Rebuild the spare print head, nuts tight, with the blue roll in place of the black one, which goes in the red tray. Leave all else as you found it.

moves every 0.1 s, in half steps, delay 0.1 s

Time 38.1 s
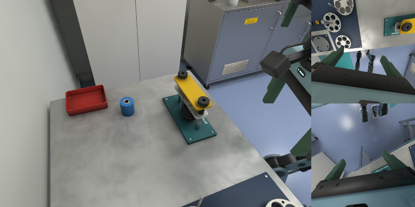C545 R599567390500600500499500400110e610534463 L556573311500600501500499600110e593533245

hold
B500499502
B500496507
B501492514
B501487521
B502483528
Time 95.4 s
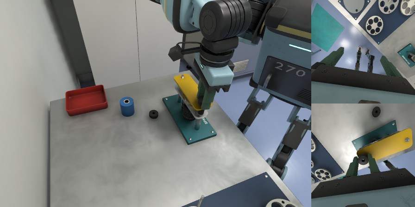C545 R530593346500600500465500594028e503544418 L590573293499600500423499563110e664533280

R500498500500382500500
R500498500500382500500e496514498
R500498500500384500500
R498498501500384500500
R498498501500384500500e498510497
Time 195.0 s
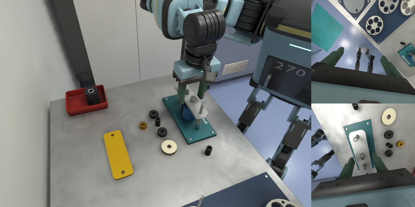C545 R525602360500600500406500466053e499554433 L590573293499600500423499563110e664532280

R496440493500500500503
R487434477
R478442460
R468468442e510476450
R463496431
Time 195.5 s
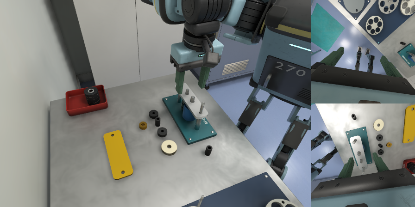C545 R520588352501600500406500466056e501548426 L590573293499600500423499563110e664532280

R460524426
R460546426
R462564432
R466572441
R477576458
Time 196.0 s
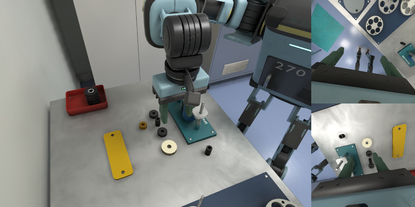C545 R511598335501600500406501466056e502551412 L590573293499600500423499563110e664532280

R487574477
R494564492
R499550498e496514498
R502532499
R500514500
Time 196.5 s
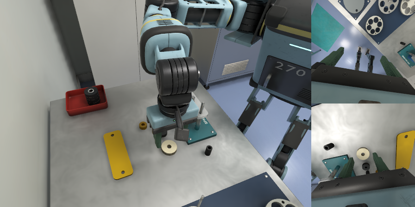C545 R508615330501600500406500466056e502559407 L590573293499600500423499563110e664532280

R500506500
hold
hold
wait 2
R500504500
R500512500
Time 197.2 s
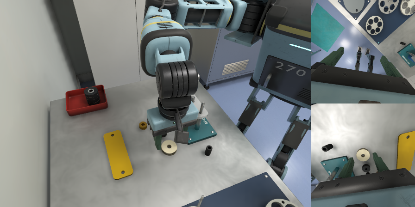C545 R508616330500600499406500466056e502560407 L590573293499600500423499563110e664532280

R501524502
R501530502
R500524500
R500514500
R500506500
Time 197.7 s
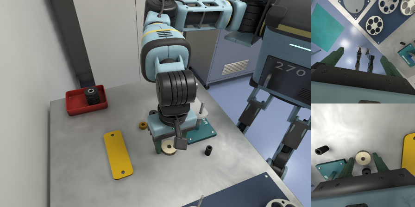C545 R508622330501600500406500466056e502563407 L590573293499600500423499563110e664532280

R500502500
R500500500500500500460
R500500500500500500460
R500500500500500500460
R500500500500500500490
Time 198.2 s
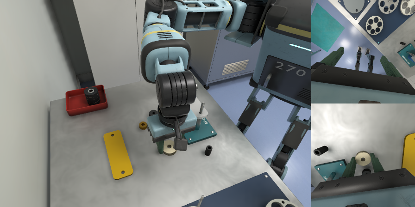C545 R508622330501600500406500466042e502563407 L590573293499600500423499563110e664532280

R500500500500500500490
R500500500500500500490
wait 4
R500494500
R500486500
R500466500
R501448502
R504432507
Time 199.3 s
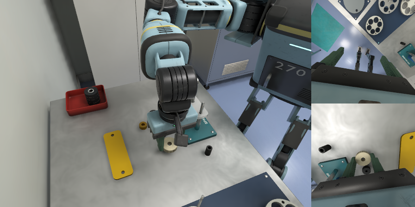C545 R508615330500600499406500466042e502560408 L590573293499600500423499563110e664532280

R510424515
R521422532
R529422548
R534426559e498462547
R539432563e499464549
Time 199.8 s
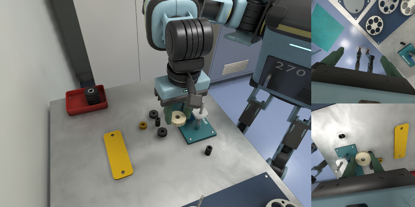C545 R515595340500600499406500466042e501551416 L590573293499600500423499563110e664532280

R542450566e499474549
R541470564e498486547
R535500556
R527522544
R518534527
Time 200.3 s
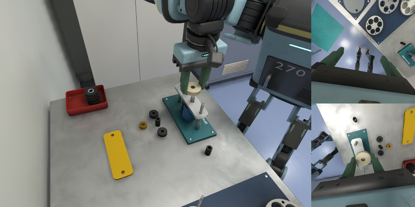C545 R525590356500600499406500466042e500548428 L590573293499600500423499563110e664532280

R510536515
R504526507
R501514502
hold
R500502500
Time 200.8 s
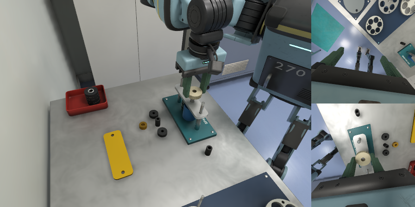C545 R526595358500600500406500466042e500551430 L590573293499600500423499563110e664532280

hold
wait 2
R497504499
R497508499
R500510500
R500512500
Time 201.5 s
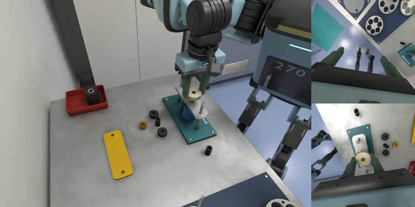C545 R525597358500600500406500466042e500552430 L590573293499600500423499563110e664532280

R500510500
R500508500
hold
hold
R500500500
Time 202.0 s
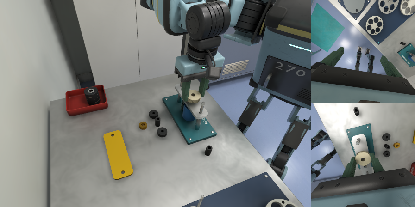C545 R525599358500600500406500466042e499553430 L590573293499600500423499563110e664532280

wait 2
R500508500
R500516500
R500518500
R500514500
hold
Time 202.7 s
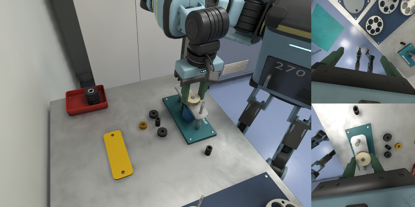C545 R525602358500600500406500466042e499554430 L590573293499600500423499563110e664532280

hold
R500502500500500500515
R500500500
hold
hold
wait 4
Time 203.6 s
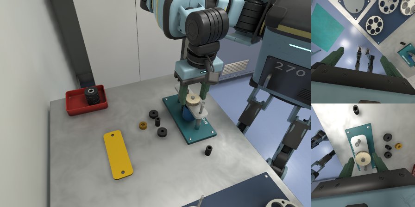C545 R525602358500600500406500466057e499554430 L590573293499600500423499563110e664532280

hold
R500490500
R500480500
R494466499
R486458497500500500480
R466468492e504484502
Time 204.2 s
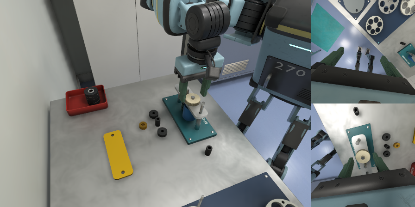C545 R525598358500600500406500466057e499553430 L590573293499600500423499563110e664532280

R443486487
R427502484
R418516482
R416536482501500502500
R416556482
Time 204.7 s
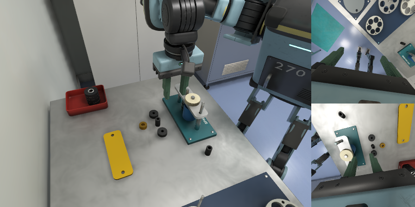C545 R507596354501600500406501466037e499554430 L590573293499600500423499563110e664532280

R423568482
R434572484
R455564489e498520489
R473550496
R489530498
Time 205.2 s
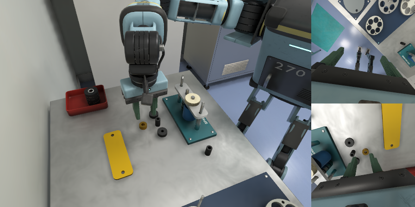C545 R491612350501600500406501466037e498560427 L589573293499600500423499563110e664532280

R497516499
hold
R500502500
hold
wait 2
R500506500
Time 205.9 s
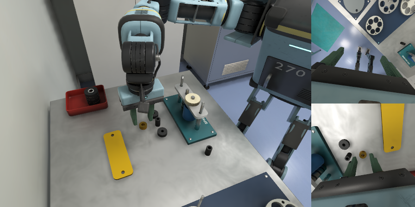C545 R489616350500600500406500466037e498562427 L590573293499600500423499563110e664532280

R502512499
R502524499
R500530500
R501526502
R500514500
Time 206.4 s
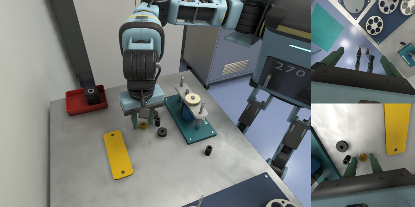C545 R489621350500600500406500466037e498563426 L590573293499600500423499563110e664532280

R500504500
hold
R500500500500500500463
hold
hold
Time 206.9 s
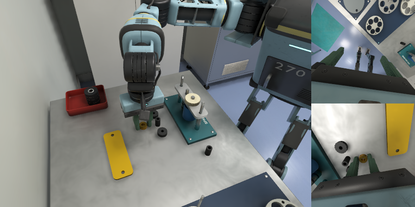C545 R489622350500600500406500466022e498564427 L590573293499600500423499563110e664532280

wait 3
R500494500
R500484500
R500462500
R504442502
R517428508
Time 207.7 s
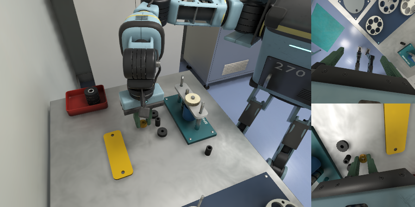C545 R489617350500600500406500466022e498562427 L590573293499600500423499563110e664532280

R532420515e504462514
R550420524
R564426532
R571444534
R574460535
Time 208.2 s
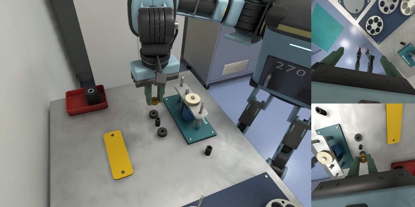C545 R500598355500600500406499466022e499554432 L590573293499600500423499563110e664532280

R574480535
R571494534
R560506529501500497500e502496518
R546512522
R529514514
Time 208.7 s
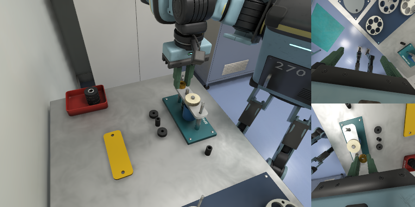C545 R520593365500600500406500466022e500552438 L590573293499600500423499563110e664532280

R516512506
R506508501
hold
hold
hold
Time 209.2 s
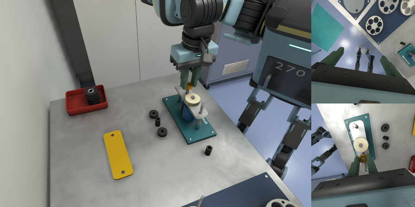C545 R523595366500600500406500466022e499553439 L590573293499600500423499563110e664532280

hold
R499504498
R499508498
R499510498
R500510500
R500510500
R500508500
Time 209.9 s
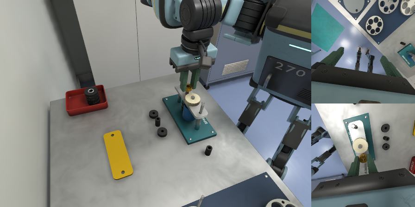C545 R523598366500600500406500466022e499554439 L590573293499600500423499563110e664532280

hold
R500502500
hold
hold
R500510500
R500518500
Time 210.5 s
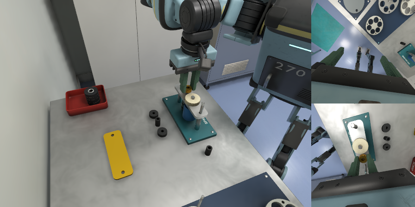C545 R523599366500600500406500466022e499555439 L590573293499600500423499563110e664532280

R500518500
R500510500
R500506500
hold
hold
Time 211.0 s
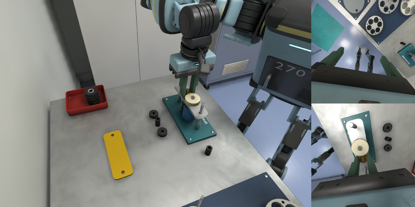C545 R523602366500600500406500466022e499556439 L590573293499600500423499563110e664532280

R500502500500500500515
R500500500
hold
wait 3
R500492500
R500480500
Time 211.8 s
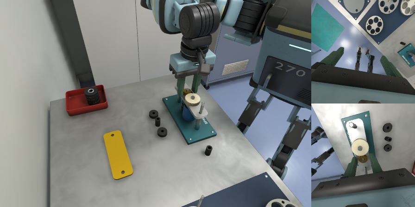C545 R523602366500600500406500466037e499555439 L590573293499600500423499563110e664532280

R503456493
R504440485500500500493e506470479
R512442463e508460458
R517454443
R520476426
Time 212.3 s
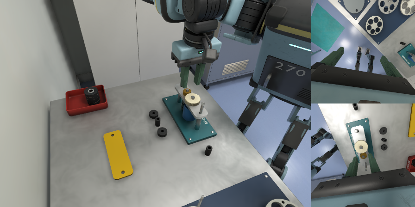C545 R524589360500600500406500466030e501548430 L590573293499600500423499563110e664532280

R525494418
R527510415
R527522417
R526544420
R523562427e518518430
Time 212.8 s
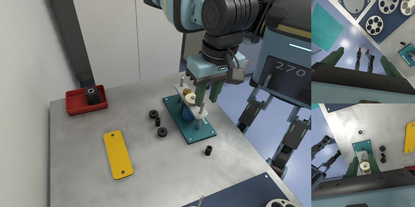C545 R531590338500600500406500466030e505547407 L590573293499600500423499563110e664532280

R517572443e513524448
R512572463e507528464
R505564482
R501552494
R500534500
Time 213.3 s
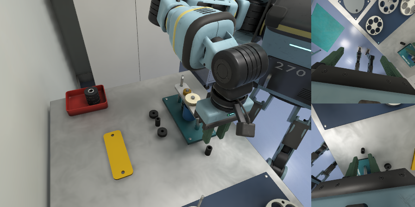C545 R535609327500600500406500466030e507554398 L590573293499600500423499563110e664532280

R500516500
hold
hold
hold
hold
hold
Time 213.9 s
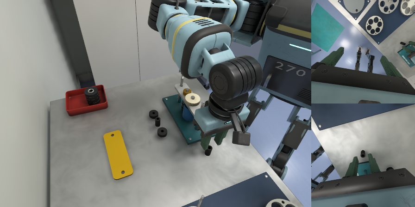C545 R535612326500600500406500466030e506555398 L590573293499600500423499563110e664532280

R501508502
R501518502
R501532502
R500540500
R500534500
R500520500
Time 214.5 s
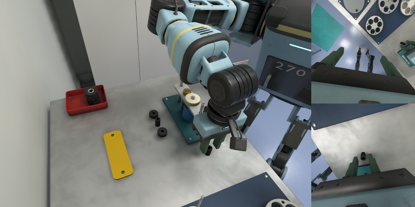C545 R535619327500600500406500466030e506559398 L590573293499600500423499563110e664532280

hold
hold
R500500500500498500470
hold
hold
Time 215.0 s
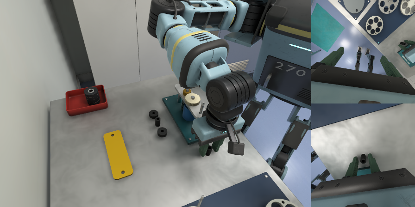C545 R535621327500600500406500465023e506560398 L590573293499600500423499563110e664532280

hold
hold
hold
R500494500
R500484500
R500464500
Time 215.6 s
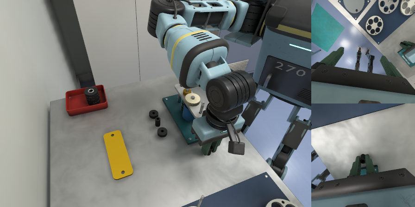C545 R535619327500600500406500465014e506559398 L590573293499600500423499563110e664532280

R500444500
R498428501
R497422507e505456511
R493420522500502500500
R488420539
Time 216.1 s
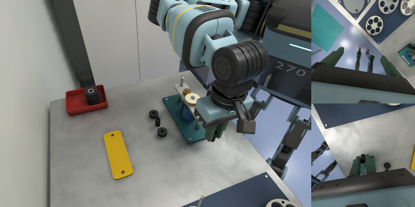C545 R534600329500600499406500466015e506549401 L590573293499600500423499563110e664532280

R483428557
R481436565
R485460560
R489482548
R493500529
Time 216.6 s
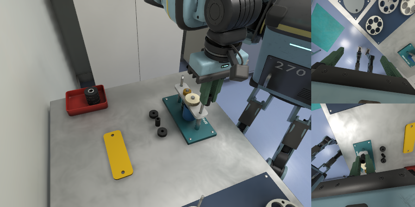C545 R530586344500600499406500466014e503545416 L590573293499600500423499563110e664532280

R496508515
R499510506
R498504501
hold
hold
hold
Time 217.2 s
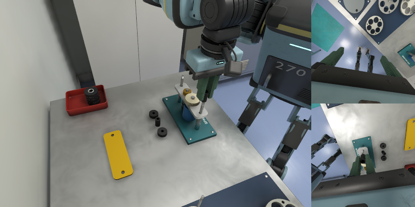C545 R530588346500600500406500466014e502546418 L590573293499600500423499563110e664532280

R502504499
R502508499
R500510500
R500510500
R500510500
R500510500
